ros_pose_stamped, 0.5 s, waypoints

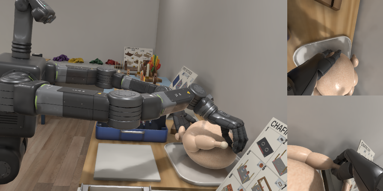R 731 -307 989, 25 -23 -94, 68 -64 34, 0, tips 14 40 124, 22 55 127, 4 51 124, -13 50 123, -28 51 109. L 714 -59 973, 49 -87 -3, -14 -12 98, 38, tips 69 -88 86, 33 -135 105, 7 -146 110, -21 -137 105, -47 -113 93. Base. Camera 182 -1161 1349, 24 95 -21, 97 -23 8
right_pose: {position: {x: 0.7307, y: -0.3072, z: 0.9891}, orientation: {x: 0.904, y: 0.391, z: 0.071, w: 0.159}}
right_gripper: {position: 0.0000}
right_thumb: {thumb_x: 0.0144, thumb_y: 0.0397, thumb_z: 0.1236}
right_index: {index_x: 0.0216, index_y: 0.0552, index_z: 0.1267}
right_middle: {middle_x: 0.0040, middle_y: 0.0513, middle_z: 0.1240}
right_ring: {ring_x: -0.0127, ring_y: 0.0500, ring_z: 0.1226}
right_little: {little_x: -0.0280, little_y: 0.0506, little_z: 0.1095}
left_pose: {position: {x: 0.7139, y: -0.0591, z: 0.9729}, orientation: {x: 0.710, y: 0.116, z: 0.237, w: 0.653}}
left_gripper: {position: 0.0378}
left_thumb: {thumb_x: 0.0692, thumb_y: -0.0876, thumb_z: 0.0865}
left_index: {index_x: 0.0331, index_y: -0.1345, index_z: 0.1053}
left_middle: {middle_x: 0.0067, middle_y: -0.1462, middle_z: 0.1100}
left_ring: {ring_x: -0.0211, ring_y: -0.1369, ring_z: 0.1055}
left_little: {little_x: -0.0467, little_y: -0.1134, little_z: 0.0930}
base: {forward: 0.0000, left: 0.0000, turn_left: 0.000}

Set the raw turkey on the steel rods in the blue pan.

right_pose: {position: {x: 0.7303, y: -0.2929, z: 0.9899}, orientation: {x: 0.901, y: 0.398, z: 0.071, w: 0.158}}
right_thumb: {thumb_x: 0.0202, thumb_y: 0.0705, thumb_z: 0.1078}
right_index: {index_x: 0.0185, index_y: 0.0286, index_z: 0.1141}
right_middle: {middle_x: 0.0050, middle_y: 0.0445, middle_z: 0.1204}
right_ring: {ring_x: -0.0118, ring_y: 0.0417, ring_z: 0.1189}
right_little: {little_x: -0.0278, little_y: 0.0486, little_z: 0.1093}
left_pose: {position: {x: 0.7151, y: -0.0781, z: 0.9764}, orientation: {x: 0.700, y: 0.116, z: 0.237, w: 0.663}}
left_gripper: {position: 0.0348}
left_thumb: {thumb_x: 0.0692, thumb_y: -0.0876, thumb_z: 0.0864}
left_index: {index_x: 0.0329, index_y: -0.1342, index_z: 0.1056}
left_middle: {middle_x: 0.0043, middle_y: -0.1409, middle_z: 0.1142}
left_ring: {ring_x: -0.0215, ring_y: -0.1305, ring_z: 0.1105}
left_little: {little_x: -0.0470, little_y: -0.1135, little_z: 0.0930}
base: {forward: 0.0000, left: 0.0002, turn_left: 0.000}
